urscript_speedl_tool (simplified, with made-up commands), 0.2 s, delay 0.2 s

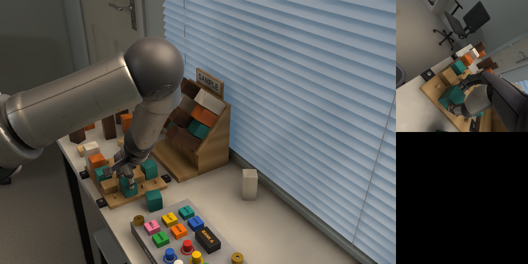R -185 616 788, 3 100 4, -54 -2 84, 35, tips 13 13 105, 20 61 105, 5 61 106, -8 36 47. Base. Camera 1390, 0 51 86, 100 0 0

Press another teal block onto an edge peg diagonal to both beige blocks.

speedl(in_tool([0.000, 0.000, 0.000, 0.00, 0.00, 0.00]), a=5)
rq_move(117)
set_thumb([0.000, 0.000, 0.000])
set_index([0.000, 0.000, 0.000])
set_middle([0.000, 0.007, 0.000])
set_ring([0.000, -0.008, 0.019])
set_base([0.000, 0.000, 0.00])
